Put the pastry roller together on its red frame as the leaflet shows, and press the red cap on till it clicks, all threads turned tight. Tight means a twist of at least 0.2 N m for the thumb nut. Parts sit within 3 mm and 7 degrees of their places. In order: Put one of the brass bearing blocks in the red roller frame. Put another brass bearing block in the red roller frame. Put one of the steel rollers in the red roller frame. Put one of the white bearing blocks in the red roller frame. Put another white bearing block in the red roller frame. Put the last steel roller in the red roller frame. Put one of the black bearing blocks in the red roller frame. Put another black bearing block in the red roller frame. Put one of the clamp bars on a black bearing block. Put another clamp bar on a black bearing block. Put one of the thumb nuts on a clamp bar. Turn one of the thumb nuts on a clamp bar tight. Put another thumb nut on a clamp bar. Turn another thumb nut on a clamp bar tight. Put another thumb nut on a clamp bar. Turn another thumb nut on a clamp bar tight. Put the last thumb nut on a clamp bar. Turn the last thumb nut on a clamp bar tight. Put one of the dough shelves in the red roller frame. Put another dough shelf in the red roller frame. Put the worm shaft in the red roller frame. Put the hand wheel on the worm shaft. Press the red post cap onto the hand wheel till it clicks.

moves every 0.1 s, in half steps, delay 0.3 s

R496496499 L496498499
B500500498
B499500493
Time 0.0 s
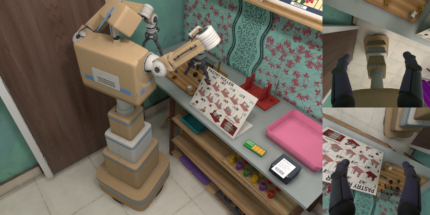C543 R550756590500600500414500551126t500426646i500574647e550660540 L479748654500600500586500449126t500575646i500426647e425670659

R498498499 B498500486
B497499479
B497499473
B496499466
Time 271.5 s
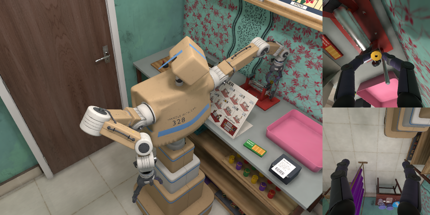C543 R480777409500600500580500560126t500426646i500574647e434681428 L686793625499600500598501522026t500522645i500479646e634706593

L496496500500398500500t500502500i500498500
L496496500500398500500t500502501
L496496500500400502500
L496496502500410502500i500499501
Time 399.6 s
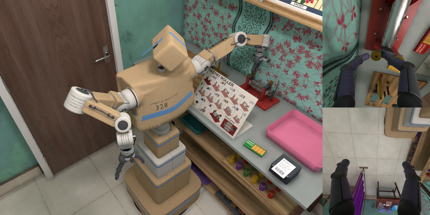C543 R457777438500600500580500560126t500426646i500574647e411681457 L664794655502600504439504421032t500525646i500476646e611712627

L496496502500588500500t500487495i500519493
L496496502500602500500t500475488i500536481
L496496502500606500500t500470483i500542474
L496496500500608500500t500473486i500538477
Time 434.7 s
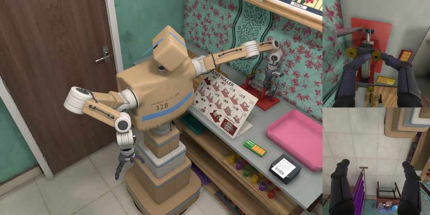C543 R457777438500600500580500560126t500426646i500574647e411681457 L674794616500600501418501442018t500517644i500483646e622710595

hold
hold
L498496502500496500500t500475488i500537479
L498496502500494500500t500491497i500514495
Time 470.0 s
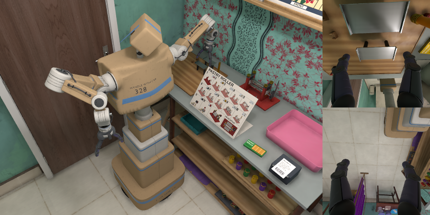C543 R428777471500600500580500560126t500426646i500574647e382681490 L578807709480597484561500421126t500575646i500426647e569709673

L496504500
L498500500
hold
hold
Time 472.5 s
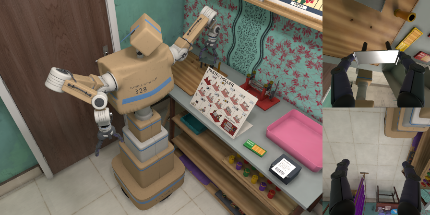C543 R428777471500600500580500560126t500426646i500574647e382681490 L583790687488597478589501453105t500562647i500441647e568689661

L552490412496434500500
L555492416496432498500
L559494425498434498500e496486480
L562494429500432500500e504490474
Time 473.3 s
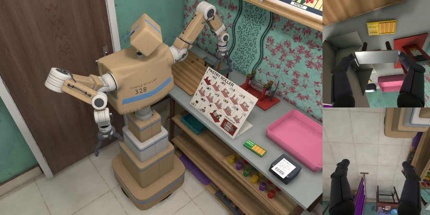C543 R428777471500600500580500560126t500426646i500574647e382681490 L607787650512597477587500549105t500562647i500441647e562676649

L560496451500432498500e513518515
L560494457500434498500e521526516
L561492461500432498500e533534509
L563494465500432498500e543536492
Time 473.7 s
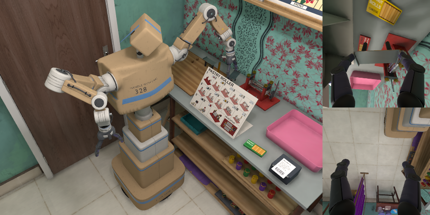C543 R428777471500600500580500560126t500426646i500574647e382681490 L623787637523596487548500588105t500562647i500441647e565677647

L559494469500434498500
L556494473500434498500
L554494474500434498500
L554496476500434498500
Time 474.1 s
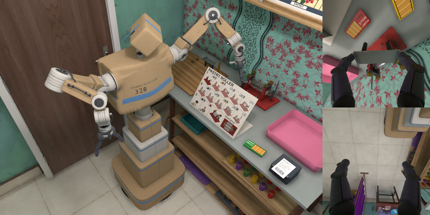C543 R428777471500600500580500560126t500426646i500574647e382681490 L637786629527596500499500600105t500562647i500441647e574684645

L546508480500444498500
L535520485500454498500
L523532492500470496500
L510536497500484496500
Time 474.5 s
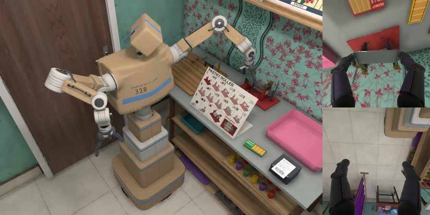C543 R428777471500600500580500560126t500426646i500574647e381681490 L648787624524596513454499589105t500562647i500441647e583692632

L502532500
L498526500
L498520500
L496514500
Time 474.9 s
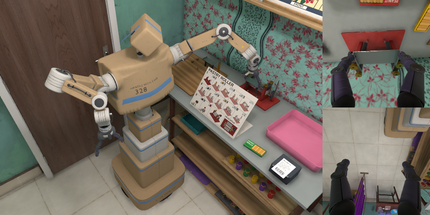C543 R428777471500600500580500560126t500426646i500574647e381681490 L652794623523596517440500580105t500562647i500441647e588699626

L496508500
L498504502
L498500502
hold
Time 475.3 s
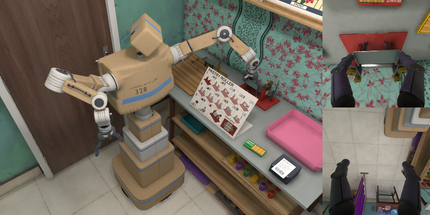C543 R428777471500600500580500560126t500426646i500574647e381681490 L652798623523596517441500581105t500562647i500441647e589701626

hold
L509502509
L523510518
L521514516
L511516511
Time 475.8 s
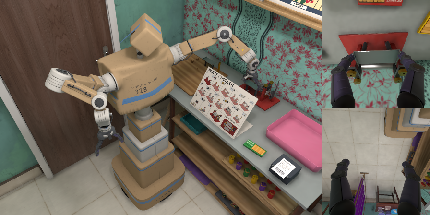C543 R428777471500600500580500560126t500426646i500574647e381681490 L652799623523596517441500581105t500562647i500441647e590703626

L504512504
L498508502
hold
hold
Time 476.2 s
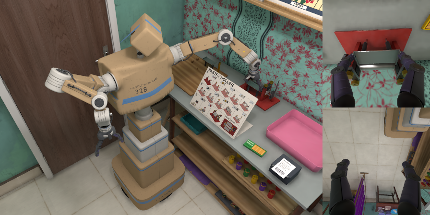C543 R428777471500600500580500560126t500426646i500574647e381681490 L657804626523596517441500581105t500562647i500441647e591707625

hold
L498508500
L496520500
L496522502
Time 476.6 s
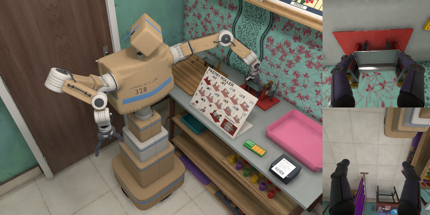C543 R428777471500600500580500560126t500426646i500574647e381681490 L656805626523596517441500581105t500562647i500441647e591708625

L496518502
L498512502
L498506500
hold
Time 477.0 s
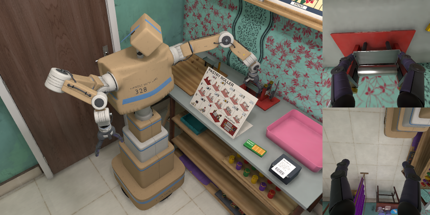C543 R428777471500600500580500560126t500426646i500574647e381681490 L657808626523596517441500581105t500562647i500441647e592710625

L496498500
hold
hold
Lt500478502i500533500
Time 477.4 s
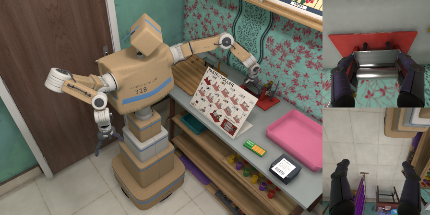C543 R428777471500600500580500560126t500426646i500574647e381681490 L657811626523596517441500581105t500562647i500441647e593712624

Lt500500501i500500501
Lt500502500i500498500
Lt500504500i500496500
Lt500510499i500490500
Lt500512499i500487499
Lt500507499i500492499
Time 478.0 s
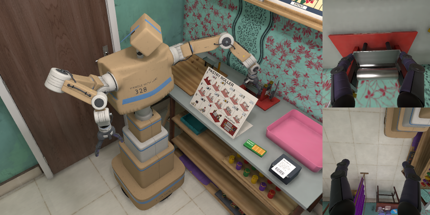C543 R428777471500600500580500560126t500426646i500574647e381681490 L656811626523596517441500581112t500566647i500438647e593712625

Lt500501500
hold
Lt500499500
L496484500
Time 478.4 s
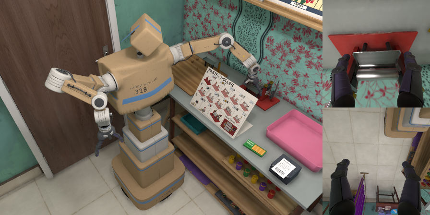C543 R428777471500600500580500560126t500426646i500574647e381681490 L656811626523596517441500581126t500576646i500426647e593712625

L492462497
L488434497e486454497
L488410501
L485408515
L475430536
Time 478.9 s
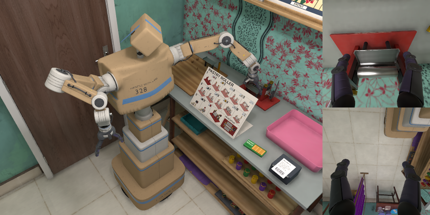C543 R428777471500600500580500560126t500426646i500574647e381681490 L656808626524596517441500581126t500575646i500427647e592710625

L459456563500500502500
L442476589500498504500
L431488605500498504500e459472583
L427492608500500504500e451472580
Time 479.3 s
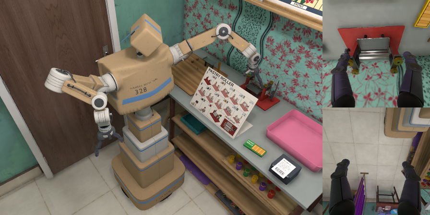C543 R428777471500600500580500560126t500426646i500574647e381681491 L652790631524596517441501581126t500575646i500426647e585695634

L424496610498500504500e448478574
L426500610498498504500
L426504612500498504500
L426506610500498504500
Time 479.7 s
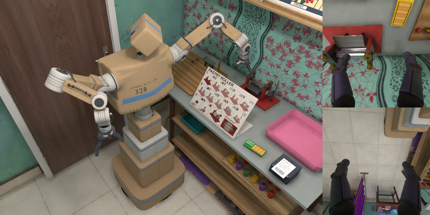C543 R428777472500600500580500560126t500426646i500574647e382681490 L638788653522596515441501581126t500575646i500426647e574689653

L424510612
L426510610498500504500
L426510612e461502533
L426510612500498504500
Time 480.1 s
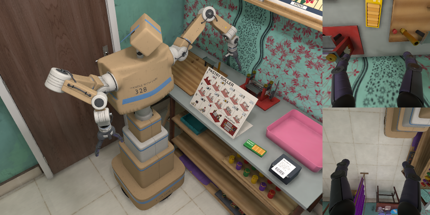C543 R428777471500600500580500560126t500426646i500574647e382681490 L624789674520597514440501580126t500575646i500427647e564687663

L428508610500498504500
L431512605
L438518591500498502500
L452522568500498502500
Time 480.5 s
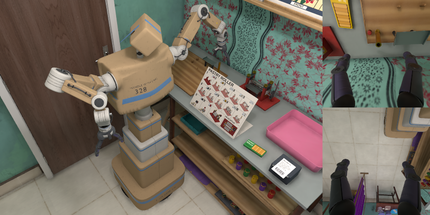C543 R428777471500600500580500560126t500426646i500574647e382681490 L609792698518598513440500580126t500575646i500427647e555688671

L468524545
L482524525
L491520511
L496518504
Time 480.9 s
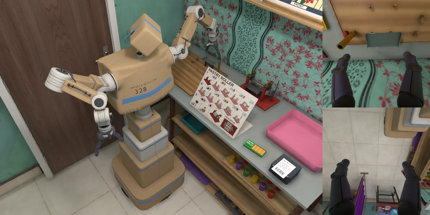C543 R427777472500600500580500560126t500426646i500574647e382681490 L596797717516598511440501580126t500575646i500427647e550693678

L496512500500500500500
L498508500
L498504500
hold
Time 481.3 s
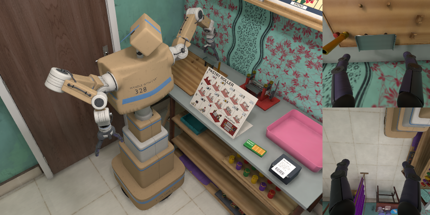C543 R428777471500600500580500560126t500426646i500574647e382681490 L594802721516598512439500580126t500575646i500427647e550698681

hold
hold
L502514502
L504530504
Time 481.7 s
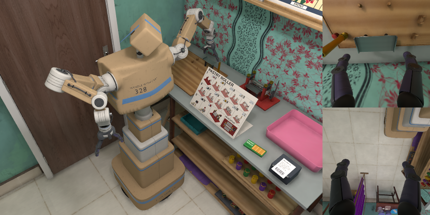C543 R428777472500600500580500560126t500426646i500574647e382681490 L594804721516598511439500580126t500575646i500427647e550698681

L506532504502500498500
L504526504
L500516502
L500510500
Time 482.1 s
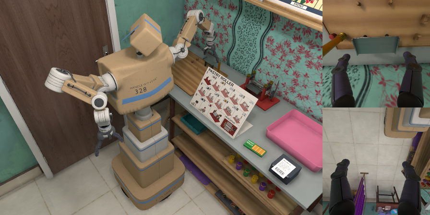C543 R428777471500600500580500560126t500426646i500574647e382681490 L595808722516598512439500580126t500575646i500427647e551701682

L498504500
hold
hold
L498496500
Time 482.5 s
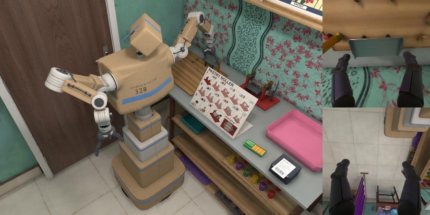C543 R428777471500600500580500560126t500426646i500574647e382681490 L596812722516598512440500580126t500575646i500427647e553705683

Lt500494500i500506500
Lt500487500i500512500
Lt500488500i500512500
Lt500490500i500511500
Lt500498501i500499500
Lt500490503i500522502
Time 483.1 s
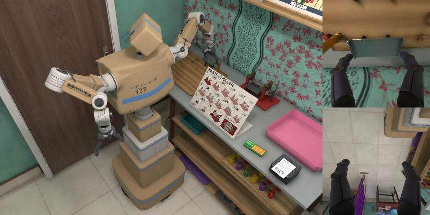C543 R428777472500600500580500560126t500426646i500574647e382681490 L596812722516598512439500580110t500564646i500437647e553705683

Lt500474503i500546498
Lt500461500i500563490
L498494500t500459499i500560490
L498478502t500456496i500561487
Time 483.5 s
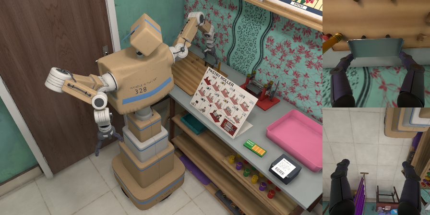C543 R428777471500600500580500560126t500426646i500574647e382681490 L596812722516598512439500580107t500563647i500439647e553705683

L498458502
L500432500t500457497
L506414501
L524412504498500502500
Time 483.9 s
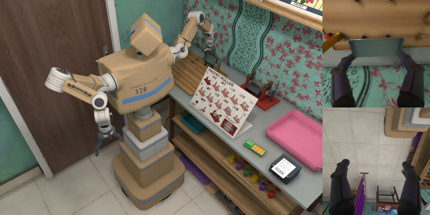C543 R428777472500600500580500560126t500426646i500574647e382681490 L596808722516598513439500579105t500562647i500441647e552702682

L545424508
L571436512
L593440512
L600442504500500502500
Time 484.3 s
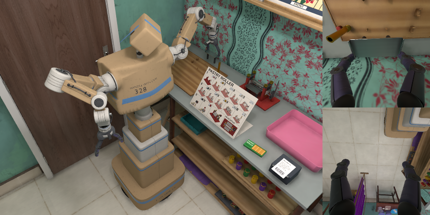C543 R427777471500600500580500560126t500426646i500574647e382681490 L601791723515598512439500579105t500562647i500441647e553695678

L599444494500502502500
L582452485
L562458481
L542468481498500498500
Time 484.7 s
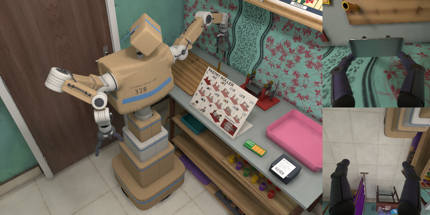C543 R428777472500600500580500560126t500426646i500574647e382681490 L622779724514598511440499580105t500562647i500441647e568703672

L526478482
L509488491
L500494496
hold
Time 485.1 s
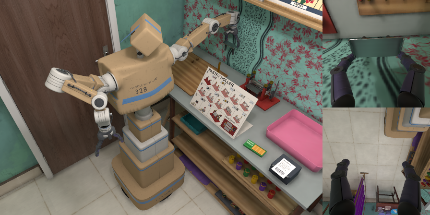C543 R428777471500600500580500560126t500426646i500574647e382682490 L633773720514598511440500580105t500562647i500441647e575711668

hold
hold
B503500500
B510500500
B517500500
